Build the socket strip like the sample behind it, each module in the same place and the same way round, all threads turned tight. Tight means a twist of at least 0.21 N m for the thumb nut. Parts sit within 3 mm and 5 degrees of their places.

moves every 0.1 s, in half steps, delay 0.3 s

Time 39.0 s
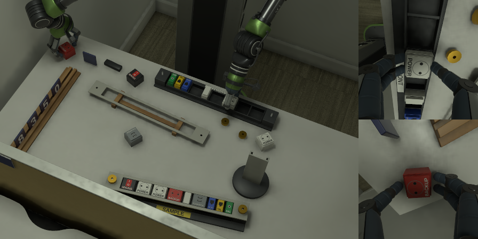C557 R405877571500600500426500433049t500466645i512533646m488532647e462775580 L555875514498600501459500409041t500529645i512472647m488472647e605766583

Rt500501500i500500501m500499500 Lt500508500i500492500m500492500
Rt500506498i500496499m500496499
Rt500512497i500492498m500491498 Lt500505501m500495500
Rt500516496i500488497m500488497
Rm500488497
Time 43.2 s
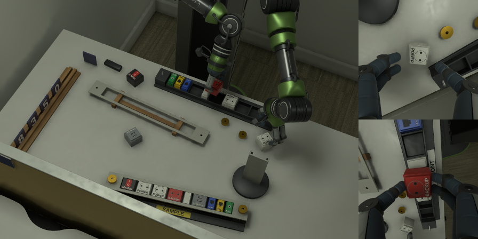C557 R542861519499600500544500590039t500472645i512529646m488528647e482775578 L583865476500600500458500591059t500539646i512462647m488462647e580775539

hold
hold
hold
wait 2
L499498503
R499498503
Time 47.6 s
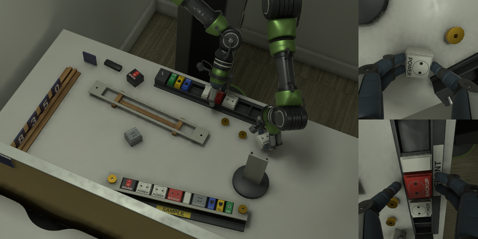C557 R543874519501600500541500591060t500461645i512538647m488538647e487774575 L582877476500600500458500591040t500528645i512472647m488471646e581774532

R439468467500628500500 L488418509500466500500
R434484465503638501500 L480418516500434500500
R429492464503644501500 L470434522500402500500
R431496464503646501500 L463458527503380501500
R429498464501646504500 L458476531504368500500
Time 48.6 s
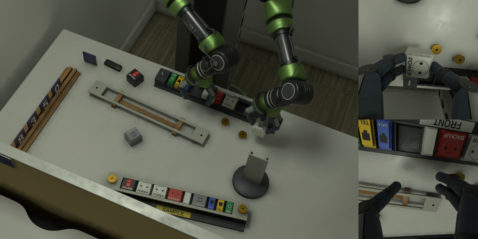C557 R522865507501600500592499461060t500461645i512538647m488538647e490772561 L575861481501600503403500523040t500528645i512472647m488471646e578775557

R428498463501646502500 L468498576534376470500
R430500466501642502500 L474500595512384470500
R434498467500638500500 L479502610483396472500
R435498469500634500500 L487504609461414480500
R435498469500636500500 L493506586450440491500
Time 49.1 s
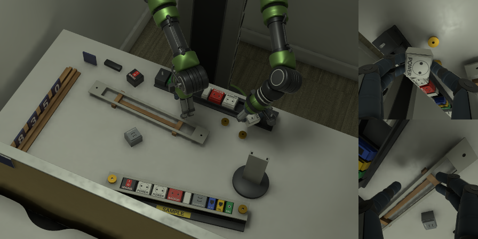C557 R509865499501600500519500402060t500461645i512538647m488538647e484771555 L568861492501596528420517443040t500528645i512472647m488471646e579773570

R432498468502640499500 L497508555451464501500
R431500464502642499500
R430500462502644499500 L499504509
R430500462500646500500 L499500503492498501500
R430500462500646500500 L499500503
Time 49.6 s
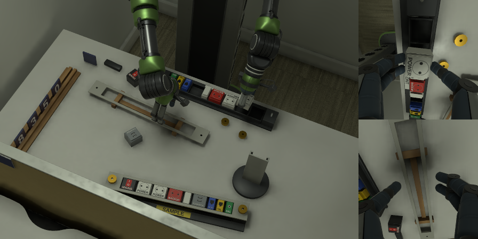C557 R496865493500600500433500426060t500461645i512538647m488538647e476772557 L566863509501600505458505410040t500528645i512472647m488471646e589763595

R432500466500646500500
R432498466498644501500
R434498467498640501500
R439498469498630501500
R452498473498606501500
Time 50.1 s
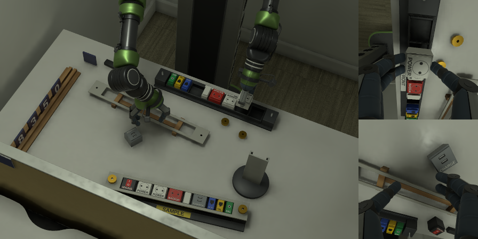C557 R482865485500600501401500515060t500461645i512538647m488538647e472774566 L566863509500600500459500409040t500528645i512472647m488471646e591762597

R465500481498578501500
R479500489498546501500
R490500495
hold
hold
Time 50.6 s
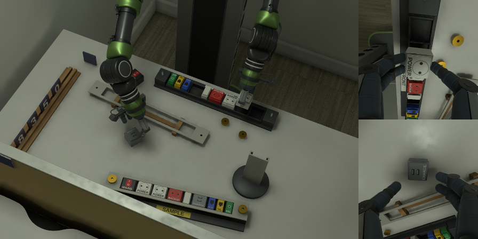C557 R472865479501600500439500579060t500461645i512538647m488538647e472775571 L566863509500600500459500409040t500528645i512472647m488471646e591762597

hold
R503522501t500502500i500498500m500498499 L503514501501498502500
R503544501 L503530501503498503500
R502564499501500502500t500507499i500494499m500494499 L502538499
R500566500t500502500i500498500m500498500 L502538499503498501500
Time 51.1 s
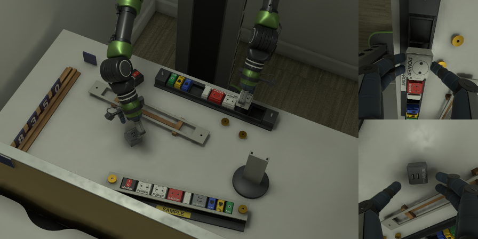C557 R471866479501600500444500583059t500461645i512538647m488538647e472775571 L566863509500600500459500409040t500528645i512472647m488471646e590762596

R500548500t500508499i500494499m500494499 L500534500
Rt500499501i500500501m500500501 L500532500
L501532504
Rm500502501 L501530504
Ri500501500 L501522502
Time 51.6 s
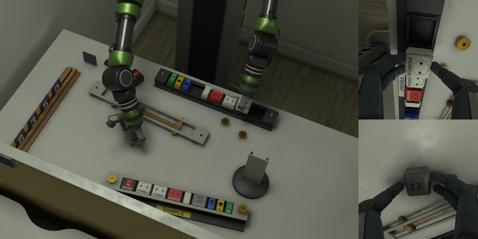C557 R471876478500600501444500583047t500468645i512532646m488532646e471774565 L566871509499600502460501408040t500528645i512472647m488471646e588765593

hold
hold
hold
hold
hold
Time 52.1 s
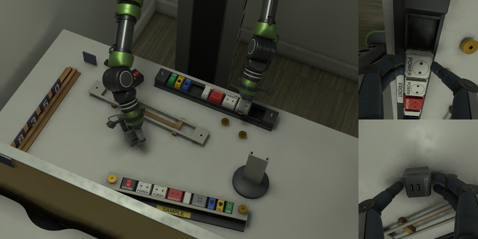C557 R471877478500600500444500583052t500465646i512534647m488534647e471774564 L566875509499600502460501408040t500528645i512472647m488471646e588766591

hold
R502500499
L501500502
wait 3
Rt500505500i500495500m500495500 Lt500493499i500507499m500506499
Lt500499500i500501500m500501500
Rt500505500i500495500m500495500 Lt500501500i500498500m500498500
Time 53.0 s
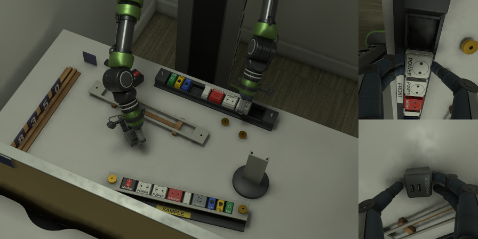C557 R471877478500600500444500583052t500465646i512534647m488534647e471774564 L566875509499600502460501408040t500528645i512472647m488471646e587766591

Rt500505500i500495500m500495500 Lt500502500i500497500m500497500
Rt500502500i500495500m500494500 Lt500503500i500496500m500496500
Rt500503499i500498499m500498499 Lt500508500i500492500m500492500
Rt500509497i500494498m500494498 Lt500508500m500494500
Rt500515495i500490497m500490497
Rt500516495i500488497m500488497 Lm500498500
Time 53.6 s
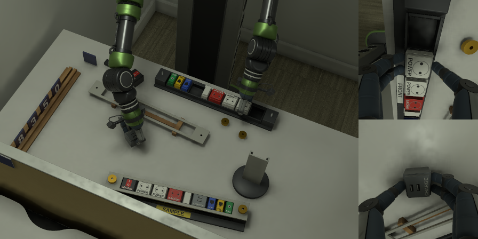C557 R471877478500600500444500583042t500469646i512529647m488528647e471774564 L566875509499600502460501408049t500533645i512467647m488467646e588766591

Rt500515496
Rm500487497
L501498502
L501488502
L501470502504500499500
R501486502 L500444504
R501464502 L499418509504500499500
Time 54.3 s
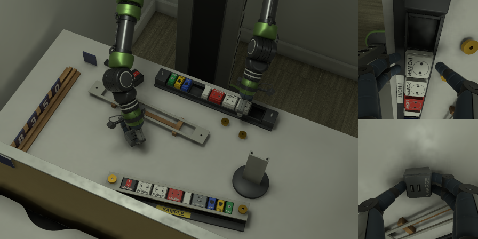C557 R471877478500600500444500583039t500472645i512529646m488528647e471774564 L566875509499600502460501408060t500539645i512462647m488462646e587766591

R505438507500486500500 L499410515500500500500
R514414514500464500500 L499420522496500500500
R524414525500432500500 L499444522492500501500
R535434536500402500500
R543460542500378500500
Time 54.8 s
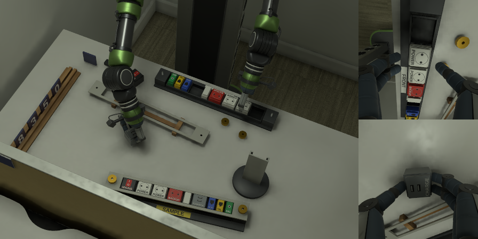C557 R472871478500600500441500581039t500472645i512529646m488528647e472774569 L566863510500600503460503408060t500539645i512462647m488462646e590762598

R548482544499366498500 L499496503
R550492543501360497500
R553498544501358497500
R553498546501358497500
R554498548502358499500
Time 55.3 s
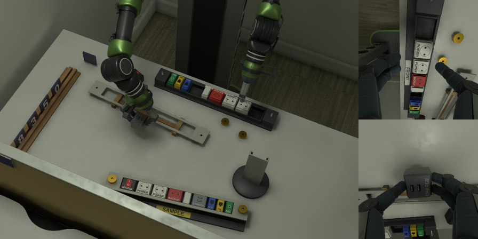C557 R479861485499600499403499524039t500472645i512529646m488528647e472775569 L566857512499600500460500408060t500539645i512462647m488462646e593759601

R552498549500358500500
R552498549494358502500
R552500549488360502500
R552498547484360502500
R550500550484360504500
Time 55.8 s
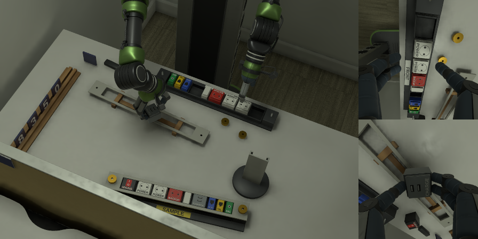C557 R489861494499600498425498434039t500472645i512529646m488528647e475774564 L566857512500600500460500408060t500539645i512462647m488462646e593759601

R550498550489360506500
R550498548493360509500
R550498548497360510500
R549498546500360511500
R550500548504360511500
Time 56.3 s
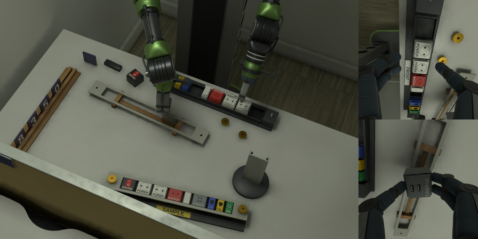C557 R499861503503599489509488401039t500472645i512529646m488528647e478775571 L566857512499600500460500408060t500539645i512462647m488462646e593759601

R551500545509360514500
R551500545512360515500
R549500546512360515500
R549500546509360512500
R549498546505360507500
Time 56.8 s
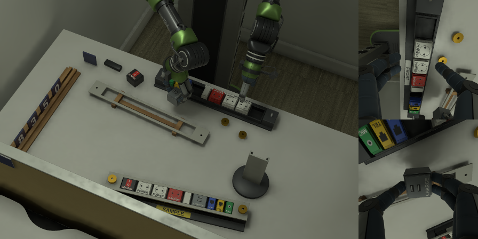C557 R509861511504600494586493450039t500472645i512529646m488528647e479775575 L566857512499600500460500408060t500539645i512462647m488462646e593759601

R549498546503360503500
R547500546500362500500
R545502545500366500500
R540506538500382500500
R531512531500408500500
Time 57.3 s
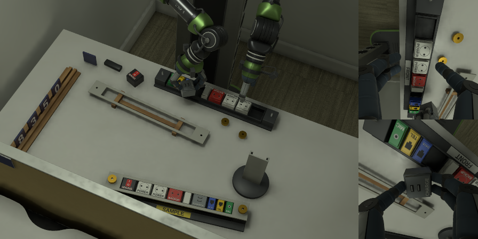C557 R519861520500600500591500541039t500472645i512529646m488528647e474776583 L566857512499600500460500408060t500539645i512462647m488462646e593759601

R520514520499438498500
R511510513499466498500
hold
hold
hold
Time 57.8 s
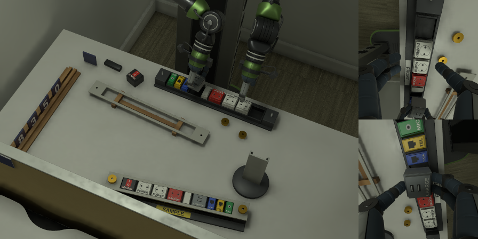C557 R525863527500600500545500589039t500472645i512529646m488528647e467775588 L566857512499600500460500408060t500539645i512462647m488462646e593759601

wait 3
L500500500
R500500500
hold
L500500500
Rt500513497i500487497m500487496
hold
hold
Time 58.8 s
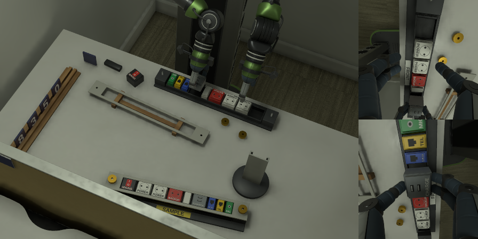C557 R526863527500600500542500591039t500472645i512529646m488528647e467775588 L566857512499600500460500408060t500539645i512462647m488462646e593759601

R498516501
R497530499502498499500
R497538499
R497538499
R500534500
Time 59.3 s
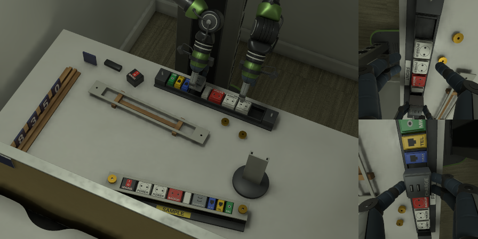C557 R526865527500600500542500591039t500471645i512528646m488528646e468775588 L566857512499600500460500408060t500539645i512462647m488462646e593759601

R500532500
R500532500
R498532501
R500524500
hold
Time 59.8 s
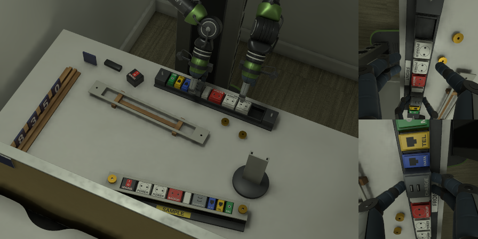C557 R526872527500600501541499591039t500471645i512528646m488528646e470776586 L566857512499600500460500408060t500539645i512462647m488462646e593759601

hold
hold
hold
Rt500507499i500494499m500494499
R498500501t500501500i500500501m500499500
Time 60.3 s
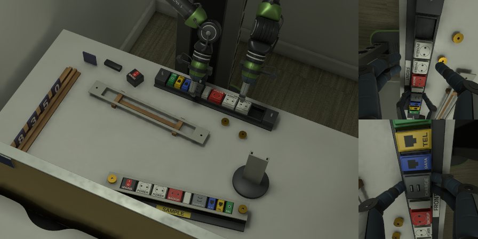C557 R526875527500600501541499591042t500470645i512530647m488529646e472776585 L566857512499600500460500408060t500539645i512462647m488462646e593759601

Rt500499500i500502500m500501500
Rt500497500i500503500m500503500
Rt500496500i500504500m500504500
Rt500492500i500508500m500508500
hold
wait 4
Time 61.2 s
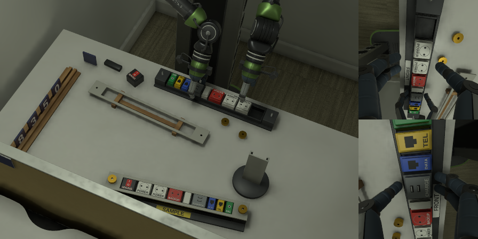C557 R526875527500600501541499591058t500462645i512538647m488537646e472776585 L566857512499600500460500408060t500539645i512462647m488462646e593759601

R500498500
R500486500
R500464500
R492434495
R480400482
R461380463
R440370441
R423370426
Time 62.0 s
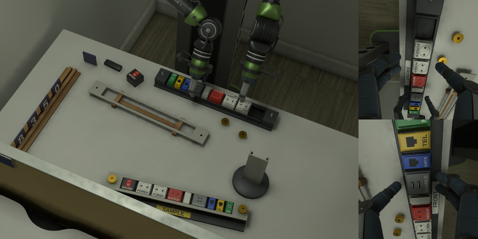C557 R525869526501600501541499591059t500461645i512538647m488538646e468775587 L566858512499600500460500408060t500539645i512462647m488462646e593759601

R413368415
R410370412
R408370413
R408374413
R411376416497500503500
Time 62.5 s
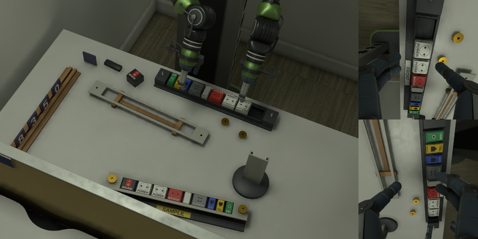C557 R513844514501600501541498591059t500461645i512538647m488538646e465774595 L566857512499600500460500408060t500539645i512462647m488462646e593759601

R421392425
R437412440
R457440460
R476466477
hold
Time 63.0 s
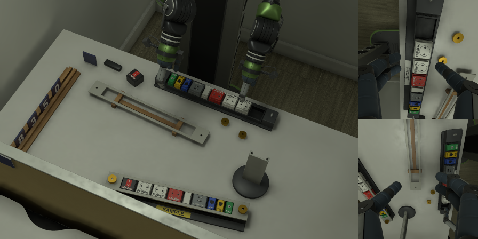C557 R496821498500600500541500591059t500461645i512538647m488538646e470775592 L566857512499600500460500408060t500539645i512462647m488462646e593759601

hold
hold
hold
L491500503500520500500
L479502508502542499500
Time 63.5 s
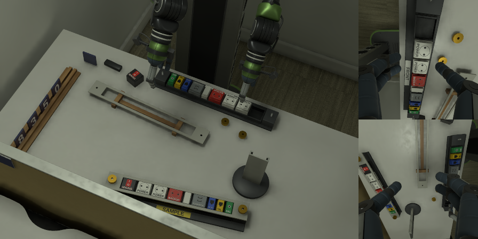C557 R492815494500600500541500591059t500461645i512538647m488538646e472775590 L566857512499600500460500408060t500539645i512462647m488462646e593759601

L464502511500572500500
L452504514500594500500
L440504516498616501500
L432504517498632501500
L426504519499642503500
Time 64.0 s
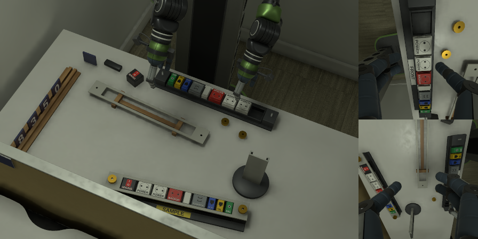C557 R492815494500600500541500591059t500461645i512538647m488538646e472775590 L562858514500600501435501424060t500539645i512462647m488462646e591760600

L425504522501648502500
L425504522501650502500
L426504523501650502500
L426504523503650501500
L426504523503648501500
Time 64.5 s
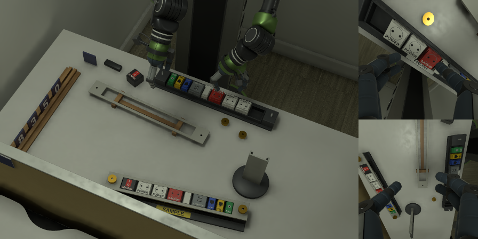C557 R492815494500600500541500591059t500461645i512538647m488538646e472775590 L549859517501600499400501506060t500539645i512462647m488462646e595766589

L426504523502648499500
L426506523502650499500
L426506523500650500500
L426504523498650501500
L428504525493648505500
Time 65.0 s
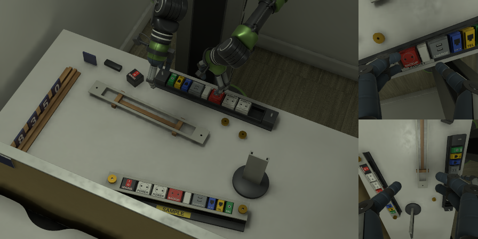C557 R492815493500600500541500591059t500461645i512538647m488538646e472775590 L534860521500600499452501588060t500539645i512462647m488462646e594773568

L428504525488646509500
L429504527487646511500
L429504527486646509500
L429504527487646505500
L426504525487648500500
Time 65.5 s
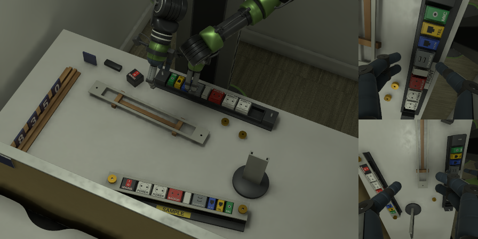C557 R492815493500600500541500591059t500461645i512538647m488538646e472775590 L520861525494600496548507588060t500539645i512462647m488462646e585775553

L426504525490648495500
L426504525492648490500
L426504525494646485500
L426504525495646481500
L426504525495646481500
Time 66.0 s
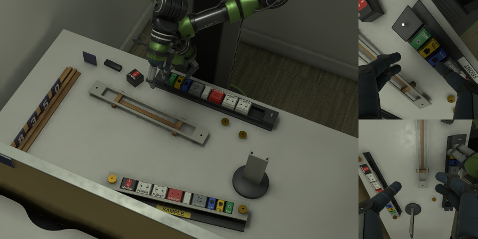C557 R492815493500600500541500591059t500461645i512538647m488538646e472775590 L505863530489599497599511507060t500539645i512462647m488462646e573775548

L428504525496646484500
L428504525497648491500
L428502525497648497500
L430504524497648499500
L430504524498648501500
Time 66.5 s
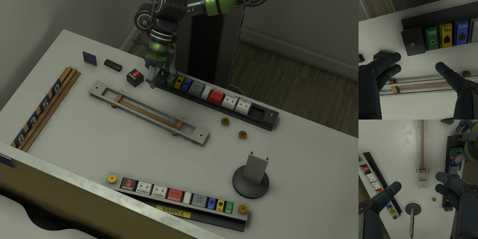C557 R492815493500600500541500591059t500461645i512538647m488538646e472775590 L491864534499600501561501421060t500539645i512462647m488462646e560774550

L432504523498646501500
L434504523499642503500
L443502519499622503500
L454502515499596503500
L469500509499562503500
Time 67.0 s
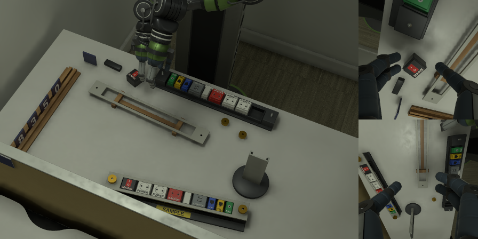C557 R492815493500600500541500591059t500461645i512538647m488538646e472775590 L477865539501600500467501406060t500539645i512462647m488462646e561774551

L485500506501534502500
hold
hold
hold
hold
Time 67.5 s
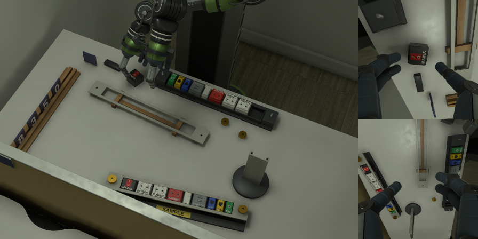C557 R492815493500600500541500591059t500461645i512538647m488538646e472775590 L470865541500600500429500429060t500539645i512462647m488462646e561774551

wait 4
L503498501
hold
hold
hold
L501522504
L501546504t500495500i500504500m500503500
L501564504t500497500
L501566504t500495500m500504500
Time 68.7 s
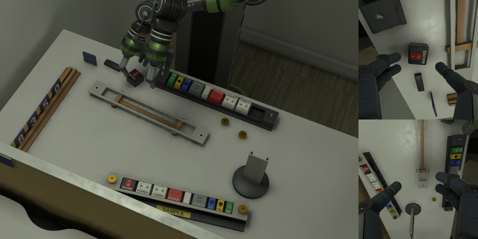C557 R492815493500600500541500591059t500461645i512538647m488538646e472775590 L471865541500600500429500430060t500539645i512462647m488462646e561774550

L501548502t500490498i500508499m500509499
L503528501t500499500i500501500m500501500
Li500499500
Lt500505501
hold
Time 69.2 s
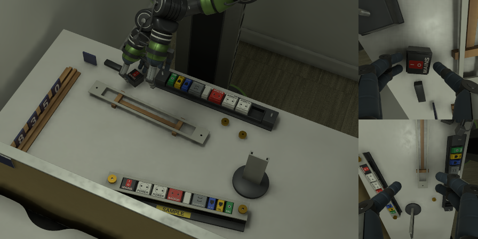C557 R492815493500600500541500591059t500461645i512538647m488538646e472775590 L470876541500600500429500430046t500531644i512468646m488469646e554772551

hold
Rt500496500i500504500m500504500 Lt500496500i500504500m500504500
Rt500493500i500507500m500507500 Lt500495500i500505500m500505500
Rt500493500m500507500 Li500505500
Lt500495500i500505500m500505500
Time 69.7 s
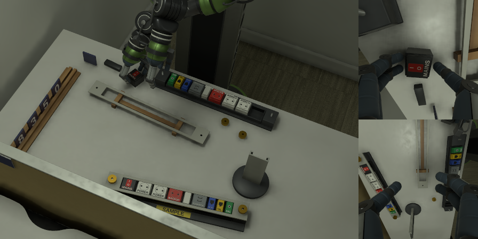C557 R492815493500600500541500591060t500461645i512539647m488538646e472775590 L471877541500600500429500430051t500535645i512467647m488467646e554772551

Lt500495500i500505500m500505500
Lt500499500i500501500m500501500
Lt500494499i500504499m500504499
Lt500488497i500509498m500508498
L501496502t500484495i500512497m500511497
L501476502m500511497
L503450501500498500500t500485496i500514497m500513497
L512418498500490500500
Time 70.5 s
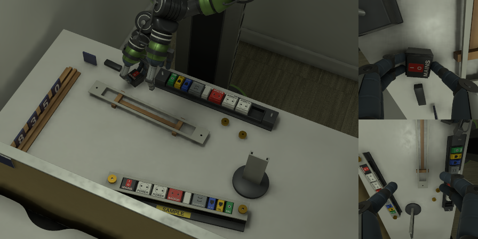C557 R492815493500600500541500591073t500454645i512545647m488545646e472775590 L471877541500600500429500430041t500529645i512471647m488471646e554772551

L527398492500476500500
L565404480500442500500
L601426469500408500500
L630456458500382500500
R501500504500504500500 L643478453500366500500
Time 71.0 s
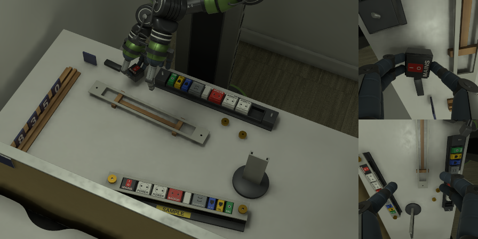C557 R492815493500600500541500591073t500454645i512545647m488545646e472775590 L472865540500600500434500425040t500528645i512472647m488472646e565775550

R500508504500518500500 L649490449499360498500
R498520507500540500500 L651496448499356498500
R495538508500570500500 L653500447497356499500
R492554514500598500500 L653500447497356499500
R488564515497620499500 L655502447499356498500
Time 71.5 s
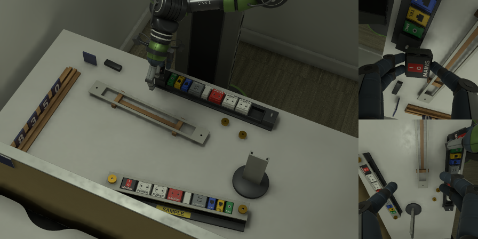C557 R492816494500600500545500589073t500454645i512545647m488545646e472775589 L497857532499600501508501400040t500528645i512472647m488472646e580776550

R487570518495632498500 L655500447500356500500
R485572518488638492500 L656502448500358504500
R485572518480638486500 L655500451496358508500
R484572521475638479500 L653500452495358508500
R482572521474636476500 L652498454495358508500
